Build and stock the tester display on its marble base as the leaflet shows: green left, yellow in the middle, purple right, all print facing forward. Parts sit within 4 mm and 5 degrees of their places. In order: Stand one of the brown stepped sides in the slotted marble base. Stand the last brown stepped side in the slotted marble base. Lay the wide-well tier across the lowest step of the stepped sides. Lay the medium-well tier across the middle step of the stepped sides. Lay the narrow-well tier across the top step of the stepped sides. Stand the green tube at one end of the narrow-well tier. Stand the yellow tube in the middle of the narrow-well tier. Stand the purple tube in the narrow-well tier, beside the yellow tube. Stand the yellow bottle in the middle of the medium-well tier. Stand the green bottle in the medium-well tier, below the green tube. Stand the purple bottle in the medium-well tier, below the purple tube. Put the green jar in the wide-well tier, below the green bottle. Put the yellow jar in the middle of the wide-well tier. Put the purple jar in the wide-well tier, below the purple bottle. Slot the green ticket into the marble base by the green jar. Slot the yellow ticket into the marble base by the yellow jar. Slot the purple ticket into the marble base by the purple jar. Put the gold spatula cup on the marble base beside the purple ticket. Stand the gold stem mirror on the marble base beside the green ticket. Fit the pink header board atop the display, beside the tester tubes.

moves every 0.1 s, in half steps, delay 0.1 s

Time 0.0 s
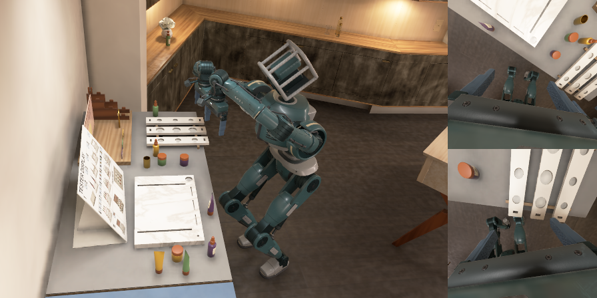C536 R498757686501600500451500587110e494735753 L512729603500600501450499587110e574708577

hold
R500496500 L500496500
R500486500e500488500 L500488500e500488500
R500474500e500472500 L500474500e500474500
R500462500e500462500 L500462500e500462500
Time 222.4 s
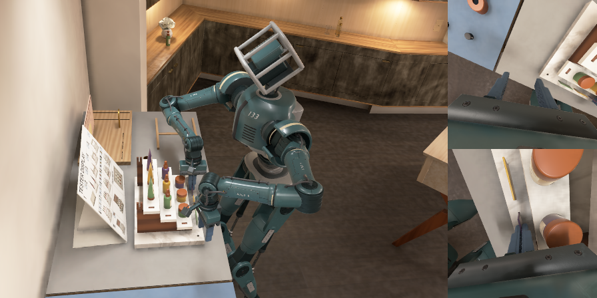C536 R494797582501600491401499483002e462740656 L509765490500600501459499591054e583702476

R501506502520500503500
hold
hold
hold
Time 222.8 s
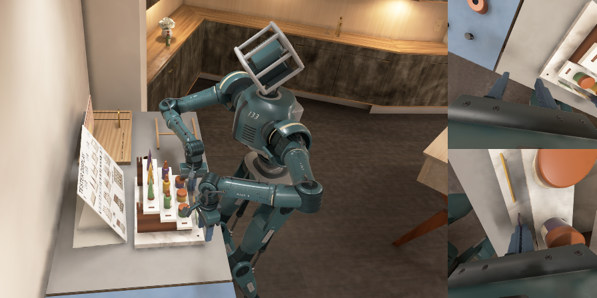C536 R494797581499600501401499483002e462739648 L509765490500600501459499591054e583702476

R498506501
R500508500
R500506500503500501500
R500502500502500499514
R500502500502500499508
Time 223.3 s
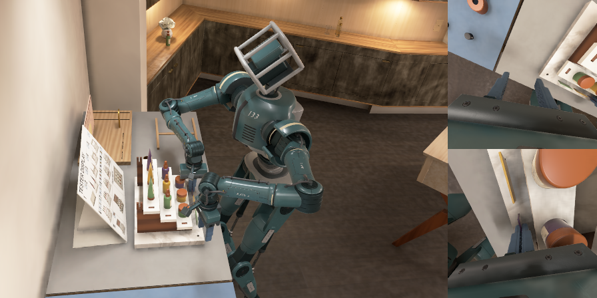C536 R494798581499600502401499483002e462740648 L509765490500600500459499591054e583702476

hold
hold
hold
hold
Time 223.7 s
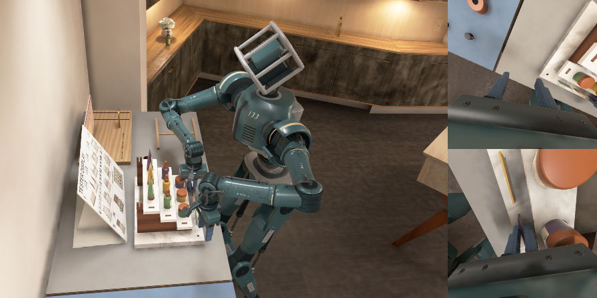C536 R494799581499600502401500483010e463740648 L509765490500600501459499591054e583702476

R500470500
R500436500
R498408501e486452494
R494402505e484446499
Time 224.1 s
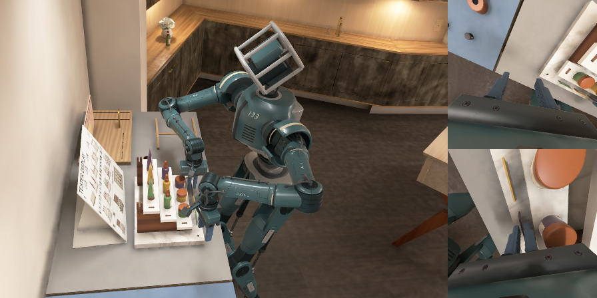C536 R494792581499600502401499483010e462737647 L509765490500600501459499591054e583702476

R471418523500496500500
R447444545500490500540
R425472560500486500540
R417494567500484500540
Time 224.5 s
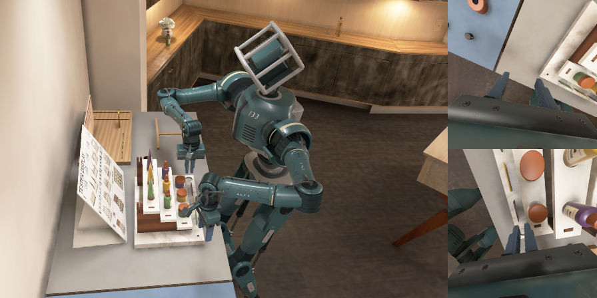C536 R488775586499600502402499480011e458727653 L509765490500600501459499591054e583702476

R414504568502482499500
R414510570500482500500
R416516569500484500500
R415524567500486500500
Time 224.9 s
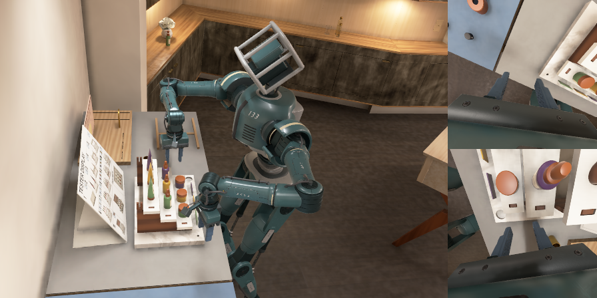C536 R470775601500600502405500468048e459725674 L509765490500600501459499591054e583702476

R416528565501484502500
R417534567501484502500e521494554
R419536566500484500500e520494548
R422538562500484500500
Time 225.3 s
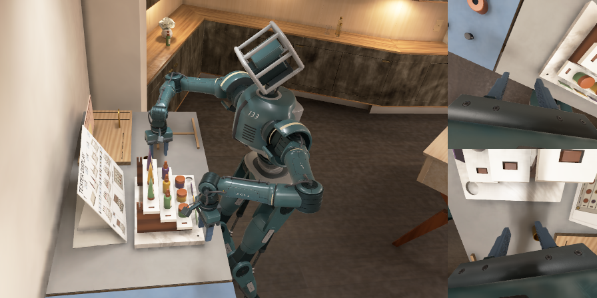C536 R452781615500600502410501457051e464724688 L509765490500600501459499591054e583702476

R445544546
R470546524501496502500
R489532510
hold
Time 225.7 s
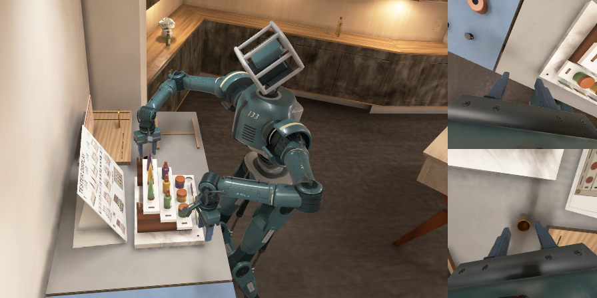C536 R440790625501600502413502451051e467725693 L509765490500600500459499591054e583702476

hold
hold
R500524500
R500546500
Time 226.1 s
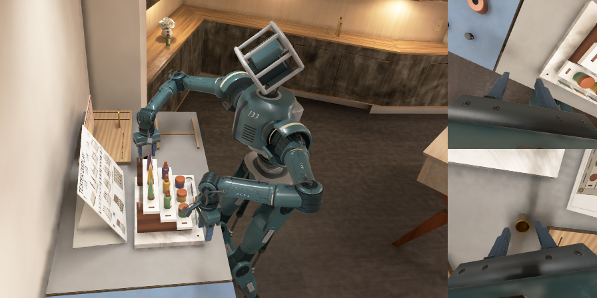C536 R440791626500600502413501450051e467726693 L509765490500600501459499591054e583702476

R500552500
R500540500
R501522497
R500508500
